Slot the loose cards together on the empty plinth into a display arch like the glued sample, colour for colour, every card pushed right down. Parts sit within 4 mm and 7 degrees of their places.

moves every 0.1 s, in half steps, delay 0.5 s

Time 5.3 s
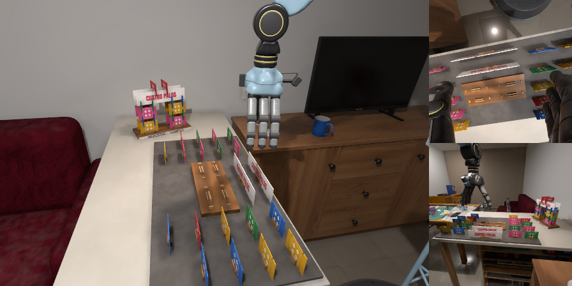C527 R533572419500600499495499400152t500408676i530590678m500590678r470590678e615422406

hold
B501500495
B505500483
B509500466
R500502504 B513499450
B516499439
R502500504 B518499434
B517499434
B516499439
B513499449
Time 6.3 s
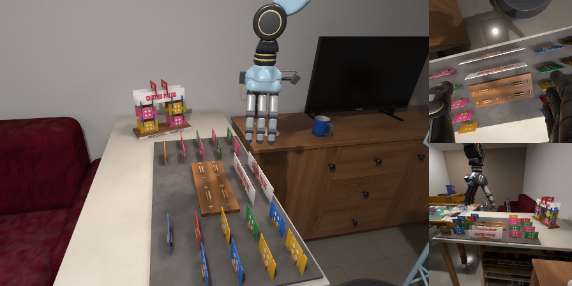C527 R535572431500600500487500401152t500408676i530590678m500590678r470590678e615422412

B510500464
R499498497 B505500482
R499498497
R498498496
hold
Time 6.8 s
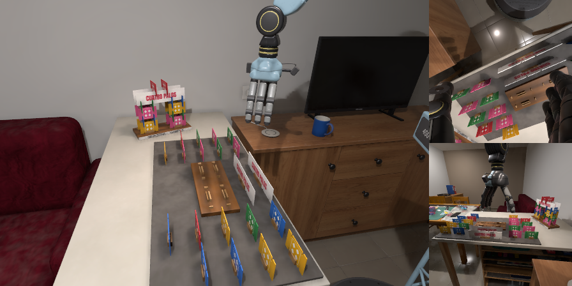C527 R545572463500600499466499406152t500408676i530590678m500590678r470590678e619422427

hold
hold
R496502502500504500500t500501500i500499500m500499500r500499500
R491506506499510502500t500504500i500496500m500496500r500496500
R489508510497514501500t500507500i500492500m500492500r500492500
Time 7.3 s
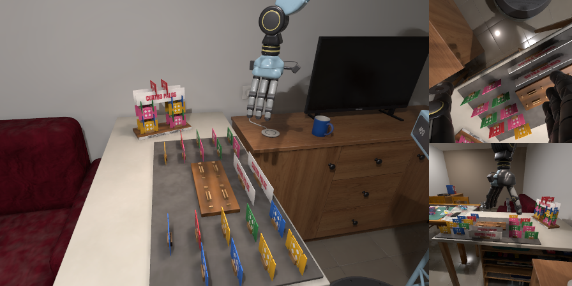C527 R546572467500600499463499407152t500408676i530590678m500590678r470590678e620422429

R489508510497514501500t500510500i500491500m500491500r500491500
R488510509499514502500t500510499i500490499m500490499r500490499
R488514509499514502500t500509499i500490499m500490499r500490499
R486522512499518502500t500507500i500490500m500490500r500490500
R481532516497522501500t500506500i500490500m500490500r500490500
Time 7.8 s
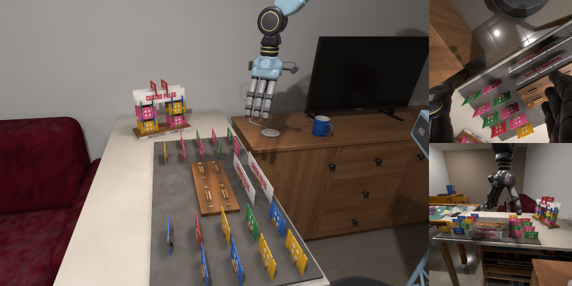C527 R545573468499600499458498409150t500412676i530585679m500585679r470585679e619423430

R479538515497524501500t500507500i500489500m500489500r500489500
R479538515499526502500t500507500i500489500m500488500r500488500
R481536516498526503500t500508499i500489500m500489500r500489500
R482536515498526503500t500508499i500489500m500489500r500489500
R482538517498524503500t500509500i500488500m500489500r500489500
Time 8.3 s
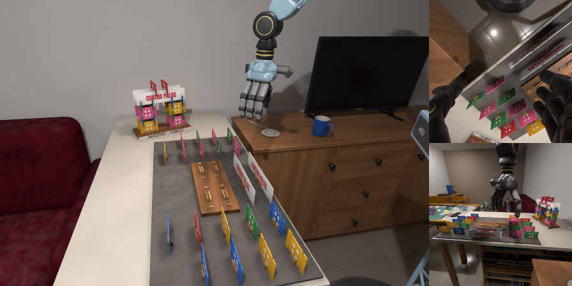C527 R541578471498600497445496417122t500424676i530569678m500569678r470569678e614427434

R479540515498524503500t500509500i500488500m500488500r500488500
R481540516498524503500t500510500i500488500m500488500r500488500
R481540516498526503500t500511500i500488500m500488500r500488500
R482538515500526504500t500511500i500488500m500488500r500488500
R483536513501524503500t500510500i500488500m500488500r500488500
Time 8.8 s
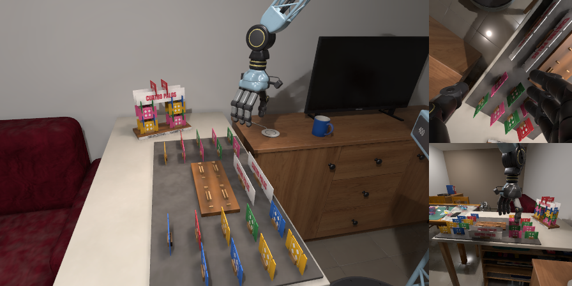C527 R536588475496600495427494432094t500435676i530552678m500552678r470552678e607433439

R484532514501524503500t500511500i500488500m500488500r500488500
R483532513498526503500t500511500i500489500m500489500r500489500
R486532512500526504500t500512500i500489500m500489500r500489500
R487532511500524504500t500512500i500495500m500495500r500495500
R487526511500520504500t500512500i500495500m500495500r500495500
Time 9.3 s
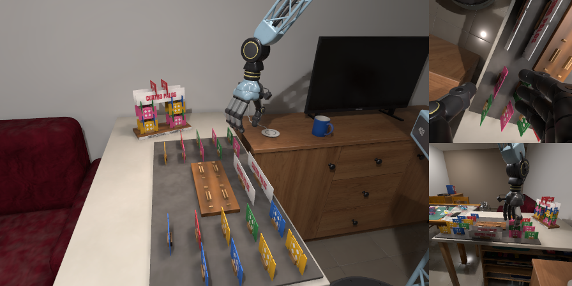C527 R531597479492600495415491448065t500448676i530536678m500536678r470536678e602439443

R490522508499518502500t500512500i500496500m500496500r500496500
R493516508499514502500t500512500i500497500m500497500r500497500
R492514505501512503500t500503499
R493514503501512503500t500509497i500495498m500495498r500495498
R493514503501512503500t500502500i500499500m500499500r500499500
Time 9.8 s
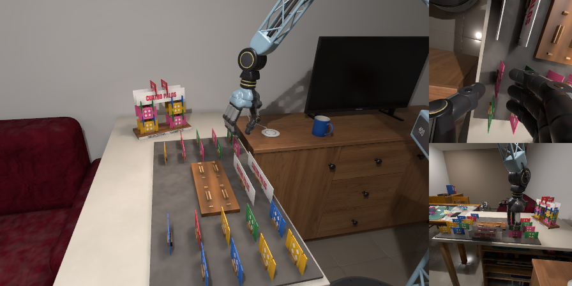C527 R527606482489599496406488469033t500466676i530522678m500522678r470522678e596446446

R496508502t500503500
R499502502500504500500t500499501
Rt500507498i500497499m500497499r500497499
Rt500500501i500501500m500501500r500501500
Rt500500501i500501500m500501500r500501500
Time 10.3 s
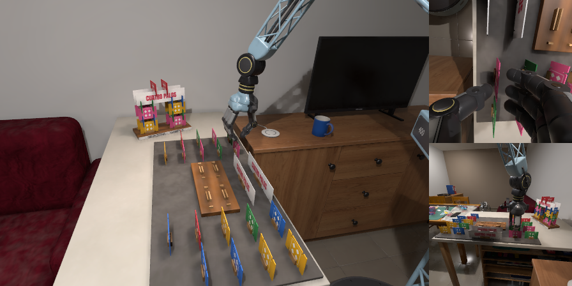C527 R525610483487599497403486480016t500477675i530517677m500516677r470516677e593449447

R502508501t500502500i500498500m500498500r500498500
R504522500t500502500i500498500m500498500r500498500
R504534500499498502500t500504500i500496500m500496500r500496500
R503536502t500504501i500496501m500496501r500496501
R502532501
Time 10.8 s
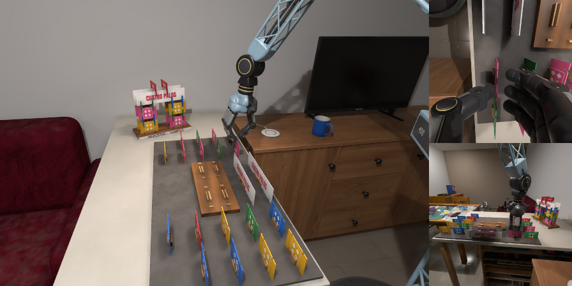C527 R525610484487599497403486482015t500479675i530517678m500517678r470517678e593449447

R498526499t500505500i500495500m500495500r500495500
R498518499t500506500i500494500m500494500r500494500
R500510500t500506500
R502504501t500502500
Rt500504498i500498499m500498499r500498499
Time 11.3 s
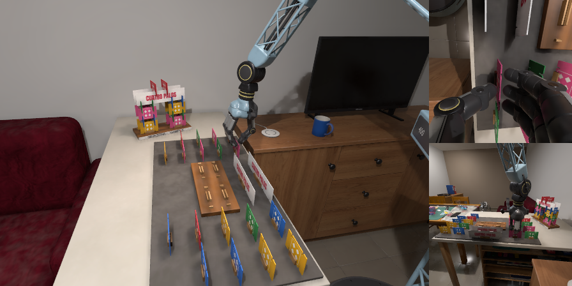C527 R526617484486599496403486481007t500483676i530513678m500513678r470513678e591454450

R500488500t500508495i500496497m500496497r500496497
R500460500t500511494i500494496m500494496r500494496
R492426493i500494497m500494497r500494497
R484400481t500511496
R464406459
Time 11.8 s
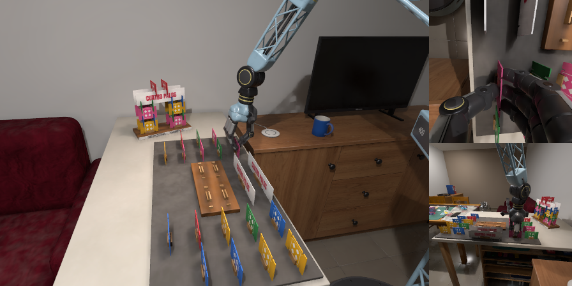C527 R526620484486599496403485481000t500487676i530509679m500509679r470509679e591455451

R444434434
R426474413
R416508407
R418530408
R419540409
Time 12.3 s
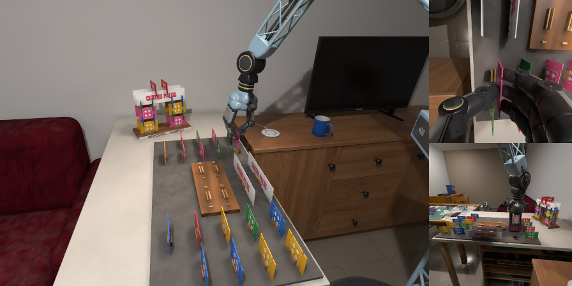C527 R522602480485599497403485481000t500488675i530508678m500508678r470508678e595444443

R424540414
R430540418502500501500
R443532435
R458524453
R476514474
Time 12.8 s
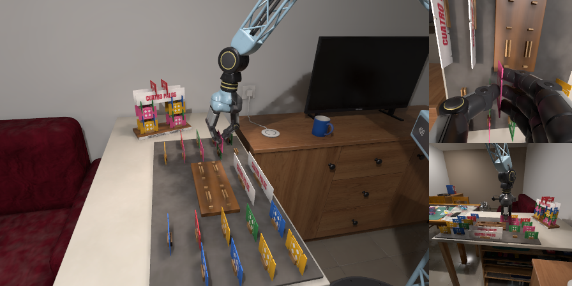C527 R503604458486599496403486481000t500488676i530509678m500508678r470508678e581446430

R489508487
hold
hold
hold
hold
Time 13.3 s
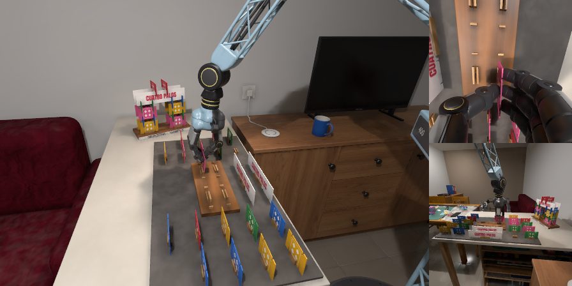C527 R490611443486599497403486481000t500488676i530509678m500508678r470508678e569452422

hold
R501498503
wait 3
R500504500499500497500
R498510499499500495500
R498516499
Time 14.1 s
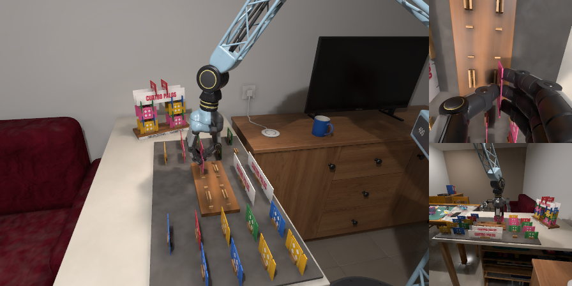C527 R490611443486599497403486481000t500488676i530509678m500508678r470508678e569453422

R501520498
R503520499
R500518500
hold
hold
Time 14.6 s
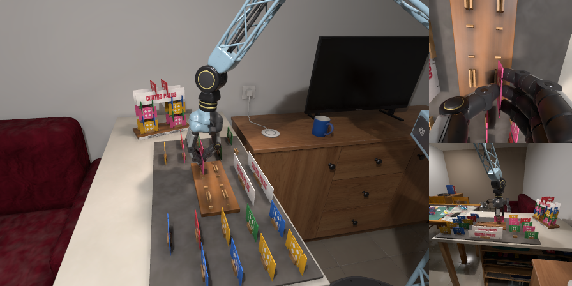C527 R490613442488599496403488481000t500488676i530509678m500508678r470508678e568454422

hold
R500502500
hold
Rt500505498i500497499m500497499r500497499
Rt500499500i500499500m500499500r500499500
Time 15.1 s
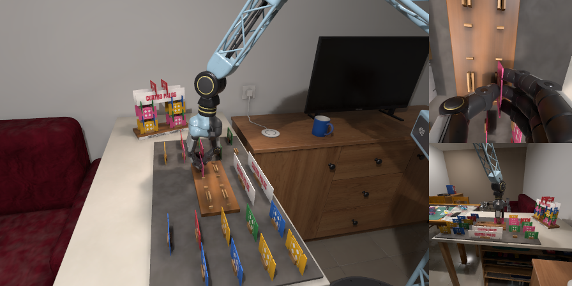C527 R490616442488599496402488481000t500488676i530509678m500508678r470508678e566456422

Ri500501500m500501500r500501500
hold
Rt500499500i500501500m500501500r500502500
Ri500502500m500502500
Rt500495500i500506500m500506500r500505500
Rt500492500i500508500m500508500r500508500
Rt500494500
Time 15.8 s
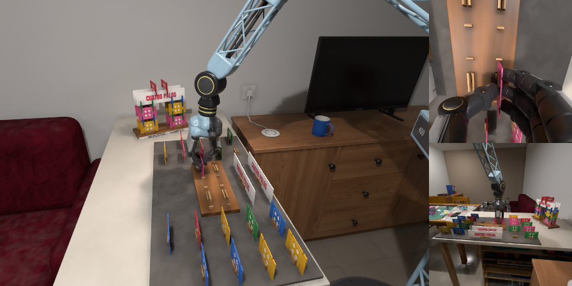C527 R490616442488599496403488481000t500486676i530510678m500510678r470510678e566456422

hold
hold
hold
R500482500
R500454500
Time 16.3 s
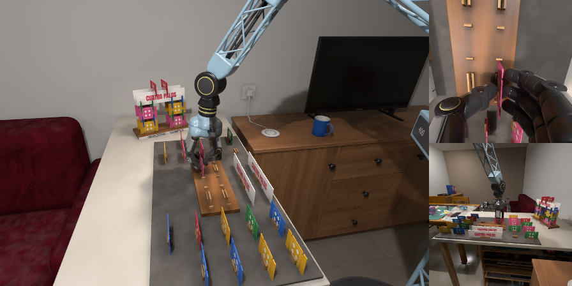C527 R490617442488599496403488481013t500480676i530517678m500517678r470517678e566457422

R500432512
R502432532
R498458564
R498496599
R498526618
R498540618500500500500
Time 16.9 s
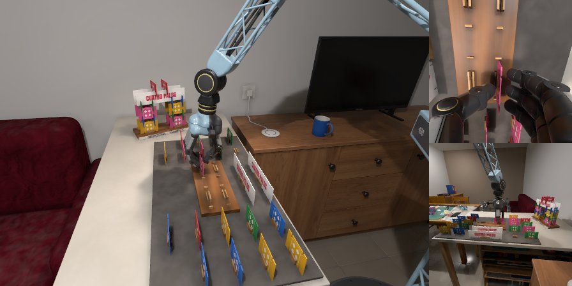C527 R490611443488599496403488481016t500479676i530518678m500518678r470518678e570452421

R498536599
R500528570
R500518542
R500508516
hold
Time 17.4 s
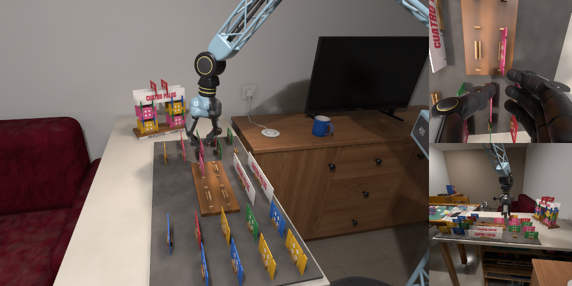C527 R489607464489599496402488481016t500479676i530518678m500518678r470518678e572458433

R500498500
hold
R500504500t500502500i500498500m500498500r500498500
R500518500502500501500t500505500i500495500m500495500r500495500
R500534500t500505500i500495500m500495500
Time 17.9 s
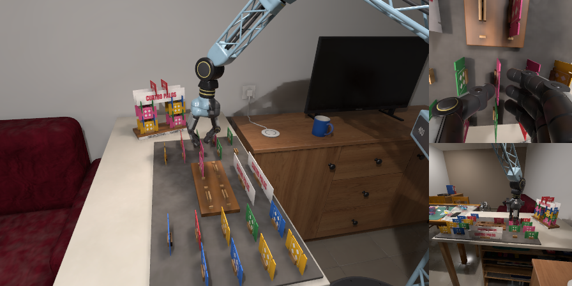C527 R489612477488599496403488481016t500479676i530518678m500518678r470518678e572464439

R500538500t500505500i500495500m500495500r500495500
R500532500t500505500i500495500m500495500r500495500
R500518500t500505500i500495500m500495500r500495500
R500510500t500505500i500494500m500495500r500495500
Rt500501500i500499500m500499500r500499500
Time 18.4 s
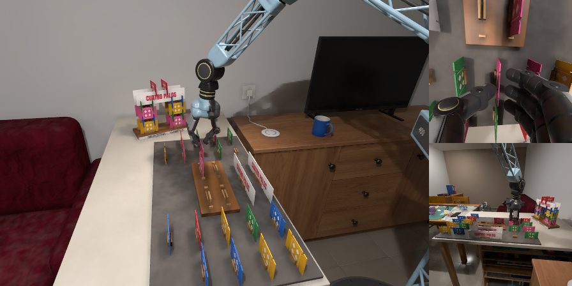C527 R489615477488599497403487481009t500483676i530515678m500515678r470515678e571466440

R500496500t500504498i500498499m500498499r500498499
R501470498t500508496i500496498m500496498r500496498e506478487
R503440495t500511494i500494497m500494497r500495497
R509416477
R521420454t500511496i500494498m500494498r500494498
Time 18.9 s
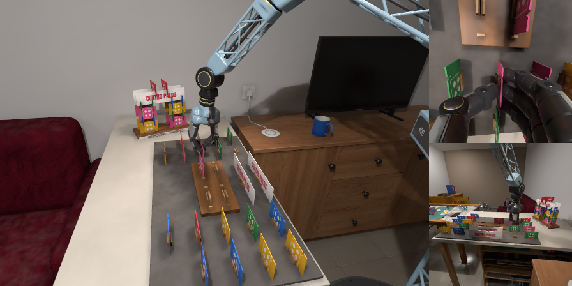C527 R489620477488599497403487481000t500487676i530509679m500510679r470510679e570469441

R534456420i500494498m500494498
R544496396
R549526389
R544534400
R534532425498500499500
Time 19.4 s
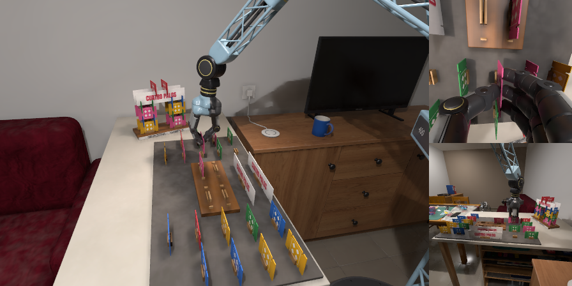C527 R491606473487599498403487481000t500488675i530509678m500509678r470509678e574457435

R522524448
R511512474
R505504491
hold
hold
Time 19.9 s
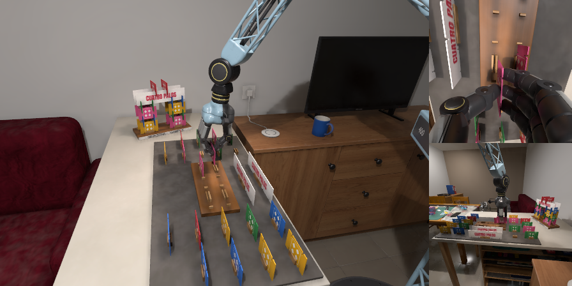C527 R501609450487599498403487481000t500489676i530509678m500509678r470509678e576448426

hold
R500504500
R500510500499502502500
R500516500
R500518500
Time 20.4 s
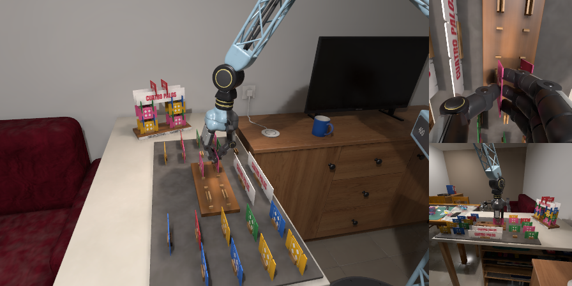C527 R503611445488599497403487481000t500489676i530509678m500509678r470509678e575448423

R500518500
R500516500
R500510500
hold
hold
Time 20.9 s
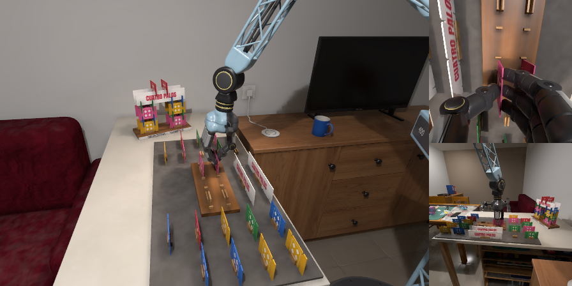C527 R503614445487599497403487482000t500489676i530509678m500509678r470509678e574450425

Rt500508497i500495498m500495498r500495498
Rt500503499i500498499m500498499r500498499
Rt500499500i500501500m500501500r500501500
hold
Rt500499500i500501500m500501500r500501500
Rt500499500i500501500m500501500r500501500
Rt500497500i500503500m500503500r500503500
Rt500493500i500507500m500507500r500506500
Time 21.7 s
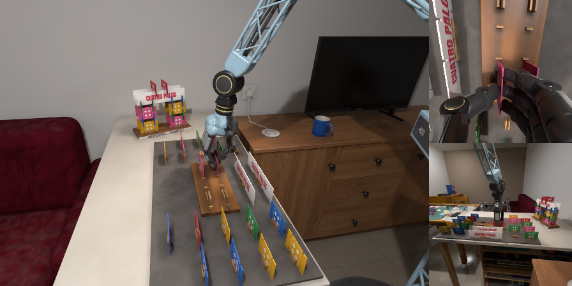C527 R503616445487599497403487482000t500488676i530510678m500510678r470510678e573451425

Rt500492500i500507500m500507500r500507500
Rt500495500
hold
hold
R500496500
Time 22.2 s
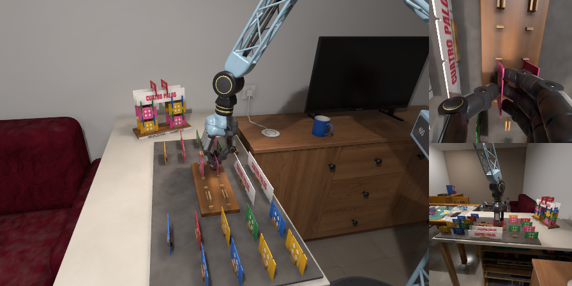C527 R503616445487599497403487482003t500486676i530512678m500512678r470512678e573451425

R500474500
R502450497
R504440479
R505450454
R503472418
R506492389
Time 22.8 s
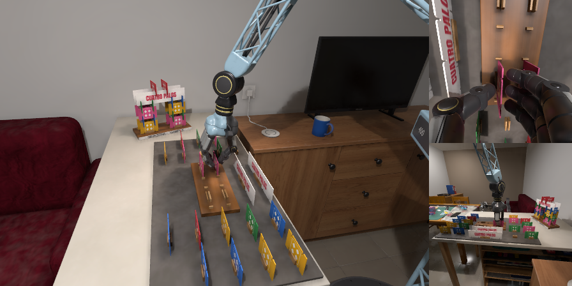C527 R503616445487599497403487482016t500480676i530518679m500518678r470519678e573450425

R509504374
R509510374
R510512375
R510514372
R508514371
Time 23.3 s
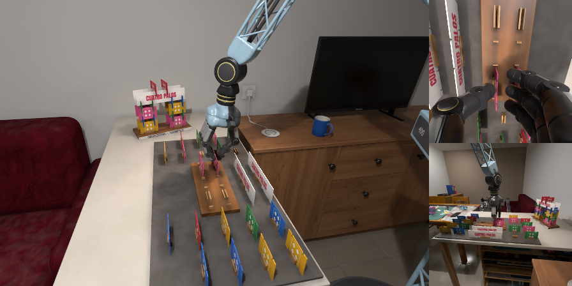C527 R504605434487599497403486482016t500480676i530518679m500518678r470519678e577441414

R509516374
R507516385
R508514395
R506510421
R504508447
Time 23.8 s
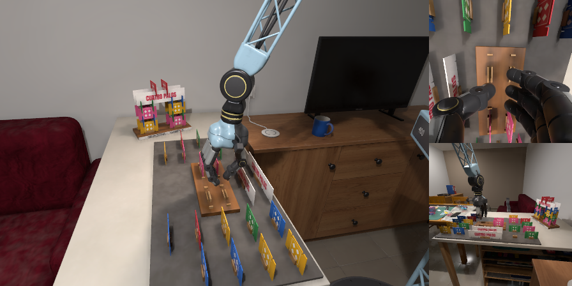C527 R507608401487599497403487482016t500480676i530518679m500518678r470519678e572438394

R502506473
hold
hold
hold
R502518501500498500500t500504500i500495500m500496500r500496500
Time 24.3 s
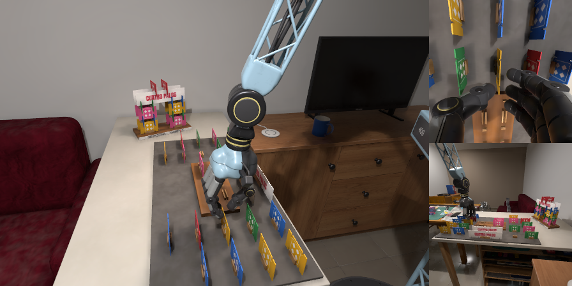C527 R509611376487599497402487482016t500480676i530518679m500518678r470519678e569438377

R501534498t500506500i500494500m500494500r500494500
R501542498i500494500
R500532500t500506500i500494500m500494500r500494500
R502520501t500506500i500494500m500494500r500494500
Rt500506500m500494500r500494500
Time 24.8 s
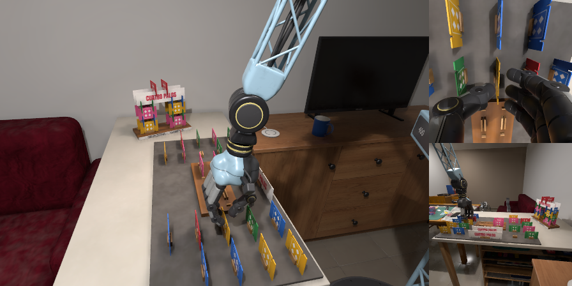C527 R509612374487599497403487482016t500480676i530518679m500518678r470519678e569439376

R500502500t500503499i500498499m500498499r500498499
R500496500t500506497i500496498m500497498r500497498
R500472500t500511494i500494497m500495497r500495497
R497440505i500494497
R493418524t500512495i500493497m500493497r500493497
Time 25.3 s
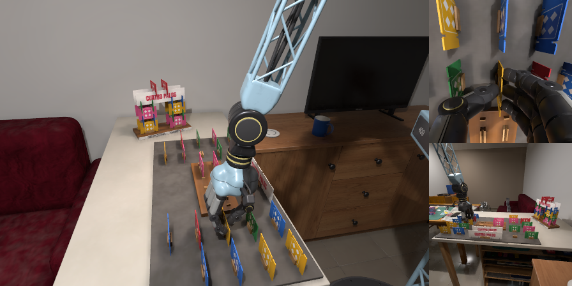C527 R509620373488599497403487481001t500487676i530510679m500511679r470511679e564444377

R485420547t500511495
R472456581
R462496605e492516568
R459528613e473538575
R463536604e472544569
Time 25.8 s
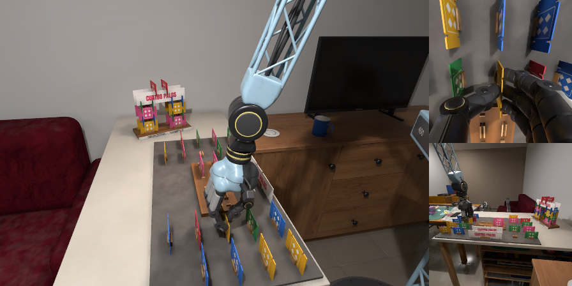C527 R508612374487599497403487481000t500489676i530509678m500509678r470510678e570438378

R474532578e477538554
R482524552e483526536
R490512524e491514518
Re497504505
R500498500
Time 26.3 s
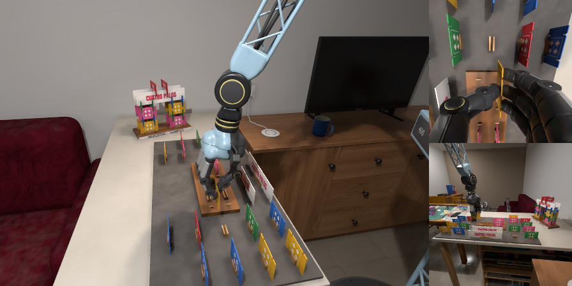C527 R500607396488599497403487481000t500489676i530509678m500509678r470509678e569441393

hold
hold
R500504500499502502500
R501508498
R503516499
